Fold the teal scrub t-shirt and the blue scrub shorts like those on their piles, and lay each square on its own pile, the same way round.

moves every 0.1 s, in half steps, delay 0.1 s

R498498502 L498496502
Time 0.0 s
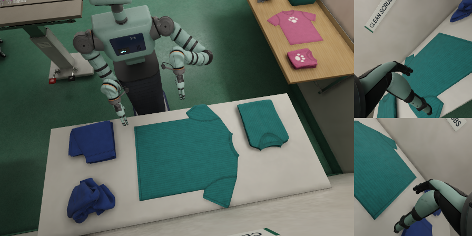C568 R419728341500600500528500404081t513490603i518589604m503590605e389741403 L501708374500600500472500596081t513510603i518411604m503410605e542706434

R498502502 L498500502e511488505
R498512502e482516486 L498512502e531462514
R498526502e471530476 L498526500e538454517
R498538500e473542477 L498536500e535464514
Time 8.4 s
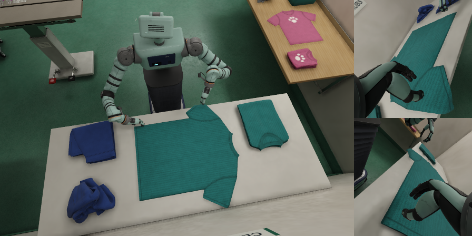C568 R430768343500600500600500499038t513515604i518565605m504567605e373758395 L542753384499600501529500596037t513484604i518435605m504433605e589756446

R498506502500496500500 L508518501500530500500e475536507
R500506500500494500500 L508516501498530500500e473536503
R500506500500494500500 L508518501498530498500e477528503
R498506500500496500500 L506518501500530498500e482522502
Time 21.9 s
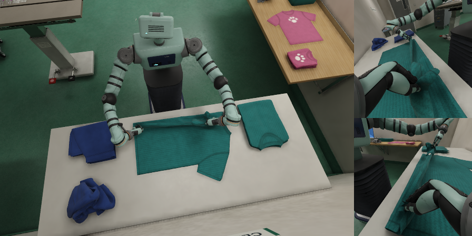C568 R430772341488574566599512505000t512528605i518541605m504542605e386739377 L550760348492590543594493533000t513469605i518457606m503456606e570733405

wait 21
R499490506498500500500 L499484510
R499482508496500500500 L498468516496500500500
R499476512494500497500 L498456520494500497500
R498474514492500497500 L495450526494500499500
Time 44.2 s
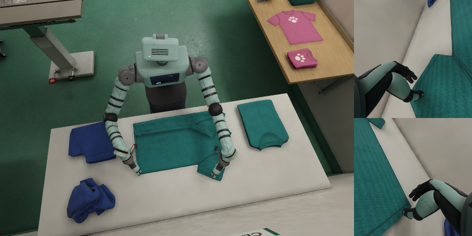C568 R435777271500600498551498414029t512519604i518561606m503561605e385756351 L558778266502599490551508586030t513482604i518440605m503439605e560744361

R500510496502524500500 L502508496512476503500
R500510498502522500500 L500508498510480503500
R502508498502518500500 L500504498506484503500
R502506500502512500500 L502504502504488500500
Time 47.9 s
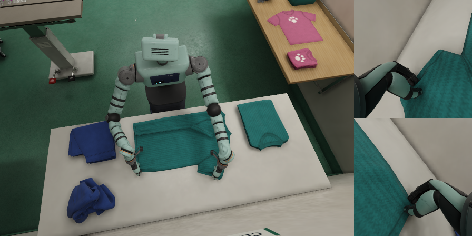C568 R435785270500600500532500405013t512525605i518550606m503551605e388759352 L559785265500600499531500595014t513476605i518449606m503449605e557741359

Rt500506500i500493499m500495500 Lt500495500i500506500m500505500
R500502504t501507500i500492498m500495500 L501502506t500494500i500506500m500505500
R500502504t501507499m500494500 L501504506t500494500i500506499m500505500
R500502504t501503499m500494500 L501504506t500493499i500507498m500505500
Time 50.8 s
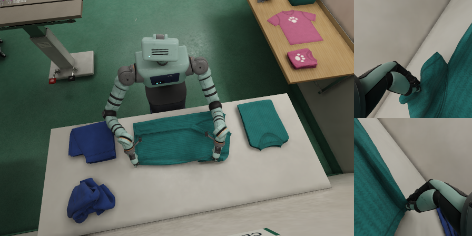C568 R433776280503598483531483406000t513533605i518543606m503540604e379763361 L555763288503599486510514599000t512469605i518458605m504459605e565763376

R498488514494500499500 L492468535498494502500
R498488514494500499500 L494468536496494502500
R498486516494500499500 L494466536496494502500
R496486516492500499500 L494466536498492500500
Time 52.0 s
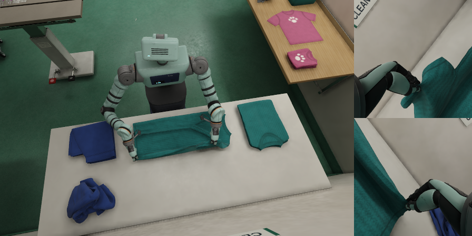C568 R432771287505595470530470410000t513533605i518542606m503540604e374766369 L551745308504598479497521598000t512469605i518458605m504459605e564766379

hold
hold
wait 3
L502496500
hold
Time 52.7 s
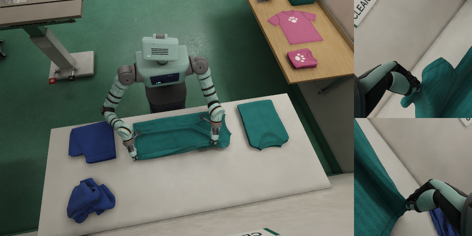C568 R432771287505595470530470410000t513533605i518542606m503540604e374766369 L551745308504598480497520598000t512469605i518458605m504459605e564766379

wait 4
L500498502
R502496500 L500498498 B499500500
R502496496 L500496496 B497500500
R501496492 L503496494 B495500500
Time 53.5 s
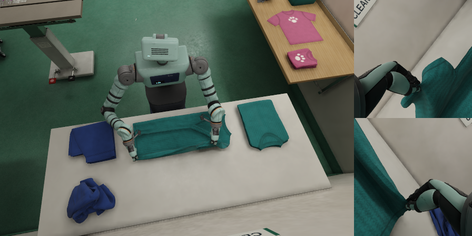C568 R432771287505595470530470410000t513533605i518542606m503540604e374766369 L551745307504598480497520598000t512469605i518458605m504459605e564766379

R501496490 L503496492 B493500500
R503496488 L501496488 B492500500
R504496484 L502496484 B491500500
R504496480 L504496482 B489500500
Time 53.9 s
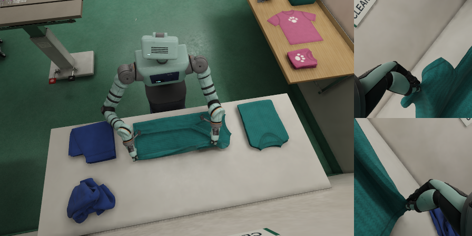C568 R432771287505595470530470410000t513533605i518542606m503540604e375765370 L551745307504598480497520598000t512469605i518458605m504459605e563765380

R505496478 L504496480 B488500500
R504496480 L505494478 B488500500
R505496476 L505496476 B487501499
R505498472 L505498474 B485501499
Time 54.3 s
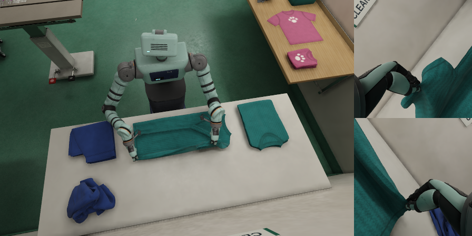C568 R432771287505595470530470410000t513533605i518542606m503540604e377764372 L551745307504598480497520598000t512469605i518458606m504459605e563762384

R505496472 L507496475 B484500500
R505494474 L505494474 B484500500
R505496472 L503496472 B485500500
R506498470 L506498470 B484500500
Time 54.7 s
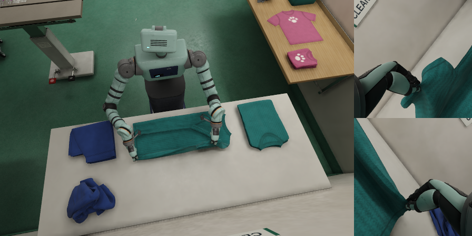C568 R432771287505595470530470410000t513533605i518542606m503540604e378763374 L551745307504598480497520598000t512469605i518458606m504459605e562759387

R506498468 L506498468 B484500500
R506494470 L505494472 B484500500
R505494472 L505494474 B484500500
R503496474 L505496474 B485501500
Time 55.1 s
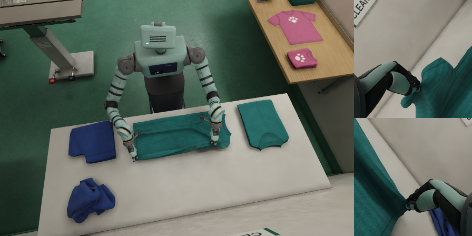C568 R432771286505595470530470410000t513533605i518542606m503540604e381761377 L551745307504598480497520598000t512469605i518458606m504459605e560755391

R505496474 L505496474 B486501500
R505498474 L505498474 B486500499
R505496476 L505498478 B487500499
R502496480 L502496482 B488500500
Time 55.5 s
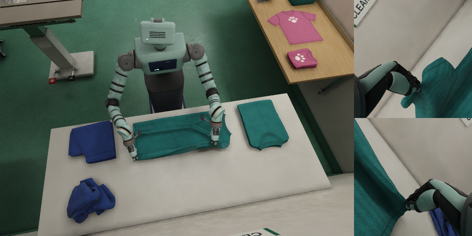C568 R432771287505595470530470410000t513533605i518542606m503540604e384758380 L551745307504598480497520598000t512469605i518458606m504459605e558751396

R504496482 L502496482 B489500500
R504496484 L504496484 B491500500
R502496486 L504496486 B492500500
R501498488 L503498488 B493500500
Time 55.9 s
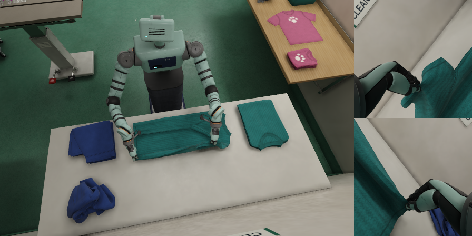C568 R432771287505595470530470410000t513533605i518542606m503540604e385756382 L550745307504598480497520598000t512469605i518458606m504459605e557749398

R501496492 L501496494 B495500500
R502494496 L500496498 B497500500
L500498498 B498500500
hold
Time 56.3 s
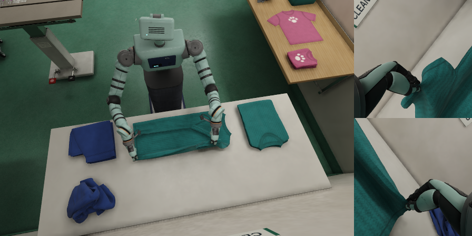C568 R432771287505595470530470410000t513533605i518543606m503540604e386755383 L550745307504598480497520598000t512469605i518458606m504459605e557747399

hold
L500498504
R499498506498500500500 L499502510498498500500
R499500508496500500500 L498506516494496499500
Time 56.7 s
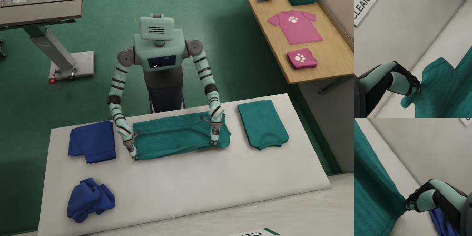C568 R432771287505595470530469410000t513533605i518543606m503540604e386755383 L550745307504598480497520598000t512469605i518458606m504459605e557747400

R499500510494500499500 L497512522492494501500
R499502510492500499500 L495516528490494501500
R499506512492500499500 L494520532490492501500
R499506512492500497500 L492524533488492501500
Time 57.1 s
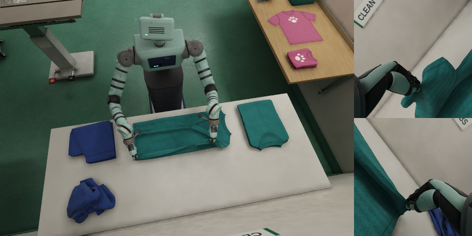C568 R432772289506593464530464412000t513533605i518542606m503540604e384759386 L549749313505596472491528596000t512469605i518458606m504459605e557757406

R498506514492500497500 L492526533488492501500
R498504514490500499500 L494526534490490501500
R499504512492500499500 L496524532490490503500
R499506512492500499500 L494526532490492503500
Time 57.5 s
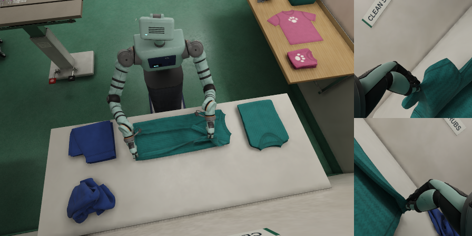C568 R431774291507591459529459414000t513533605i518542606m503540604e383761389 L548755319506594465485535592000t512469605i518458606m504459605e557764412

R499506510492500499500 L494526532490492501500
R499506510494500499500 L494526532490492503500
R499504512492500499500 L494526532490492503500
R499506512492500497500 L494526532492490503500
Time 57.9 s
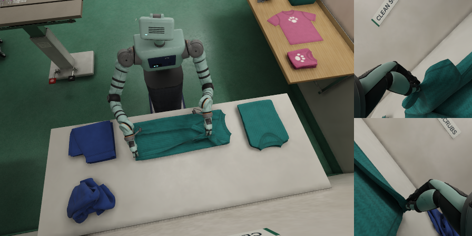C568 R431776292508589454529454416000t513533605i518542606m503540604e382764392 L547761325507590458479543588000t512469605i518458605m504459605e556773421

R499506512494500497500 L494526532492490503500
R499506512494500499500 L494528532492492501500
R499506512 L494528530494492503500
R499504512496500500500 L494526530494492503500
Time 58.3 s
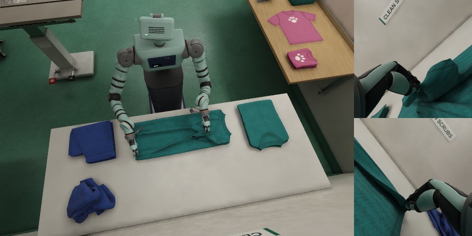C568 R431778294509586450529450418000t513533605i518542606m503540604e381768396 L545768332509588453472548583000t512469605i518458605m504459605e554780431

R499504512496500500500 L494526532494492503500
R499504512496500500500 L494526532496492503500
R499506510496500500500 L495524528496492503500
R497504510496500500500 L497522524496492503500
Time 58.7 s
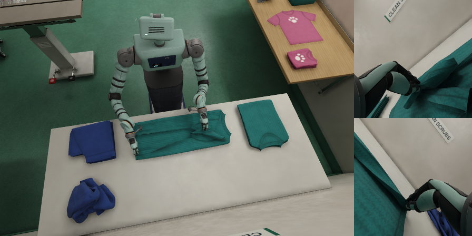C568 R430780297509585447528447420000t513533605i518542606m503540604e380770399 L544775339509586449465551579000t512469605i518458605m504459605e550786442

R499502508 L498516520496494503500
R499502506498500500500 L498510516498496502500e500504516
L499504508
L500500504
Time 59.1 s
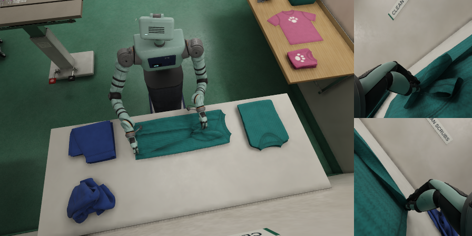C568 R430781298509584446528446421000t513533605i518542606m503540604e380771401 L544778342510585448462552577000t512469605i518458605m504459605e549787446

R502496502
hold
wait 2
R500494502504500500500t505537477i496475485m502492494 L500496500504500500500t506463479i496524486m500509494
R500492502508500501500t502517492i499495497m501505499 L500494500508502501500t503485493i499503497m499494499
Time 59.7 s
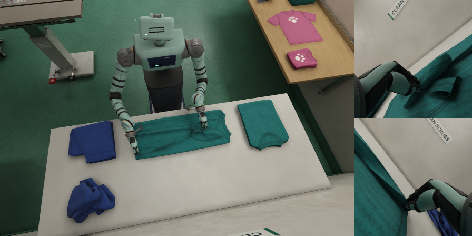C568 R430781298509585447528447420000t513533605i518543606m502540604e380771400 L543778342509586449462550578000t512469605i518458605m504459605e549787445

R500490500512500501500t500490499i500515500m500520501 L500490498514502502500t501514500i500481501m499478501
R500490498518500504500t500479500i500521500m500520501 L500488496518502502500t501525500i500472500m499476500
R502488498520500504500t500475500i499522499m501519501 L500490496520504502500t501529500i499472499m499480500
R502488500522500503500t500484500i499514499m501512500 L499488494522504503500t500516500i499485499m500487500
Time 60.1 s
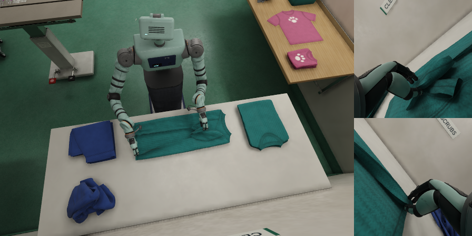C568 R430779297507590458529458414030t513518605i518562606m502560605e380767396 L543777341507591460463539584040t513487605i518434606m504435605e547786439

R502488500522500503500t500495499i499505499m501506500 L499488494524504503500m500494500
R502488498522500505500i500499500 L499488494524504503500i500501500
R504488498522500505500t500501500i500499500 L499488494522504503500t500499500i500501500e503478456
R504490498522500503500 L499490494522506503500e517474458
